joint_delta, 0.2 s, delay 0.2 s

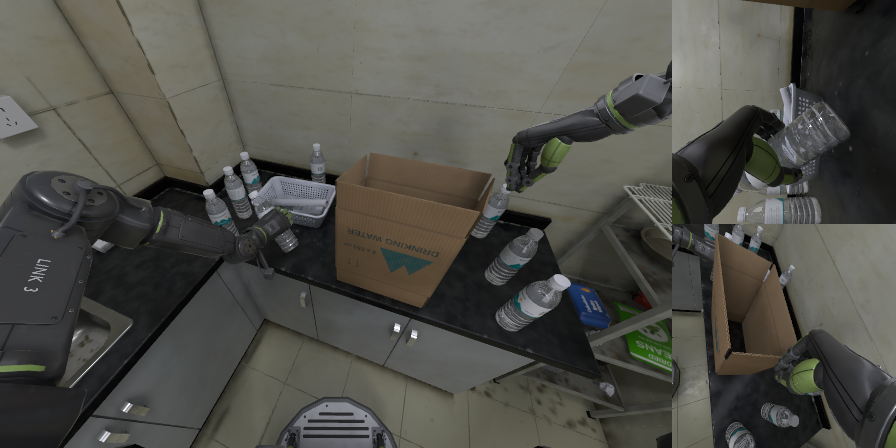R joints 79 66 -40 102 90 -98 5, 451 -335 1198, -8 -4 -100, 87 48 -9, 0, tips 15 42 124, 22 51 126, 4 49 125, -12 51 121, -28 53 109. L joints 96 30 -147 89 152 42 -82, 639 199 896, 72 27 -64, -52 81 -25, 54, tips 16 -7 125, 21 -75 126, 4 -76 125, -12 -77 122, -28 -74 109. Torso joints 469. Base. Head 0 45. Camera 106 -1 1440, 70 0 -71, 0 -100 0

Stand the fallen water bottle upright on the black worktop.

R502499500499501498500501t501503499i500497499m500499499r500501500l500500500 L462526542525482598330485t497475497i500513498m501505498r499502499l500502500 T499 B500500500
